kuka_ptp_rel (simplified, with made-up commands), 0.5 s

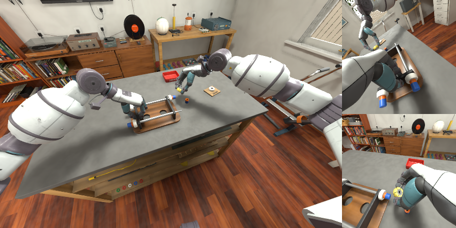R joints 87 58 -58 104 -99 56 -138, 751 -195 98, -18 50 -85, 98 16 -11, 32, tips 21 33 153, 33 85 154, 9 85 155. L joints 78 43 -49 114 82 -77 -25, 628 71 61, 0 0 -100, -14 99 1, 7, tips 22 -43 153, 30 -70 155, 6 -72 154. Torso joints 411. Camera 220 -17 519, 63 -14 -76, -22 -98 0

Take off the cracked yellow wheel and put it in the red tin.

R: PTP_REL {A1 8.08, A2 -9.84, A3 -4.35, A4 -8.06, A5 -17.94, A6 13.30, A7 17.83}
R: GRIP(17.2)
L: GRIP(0.0)
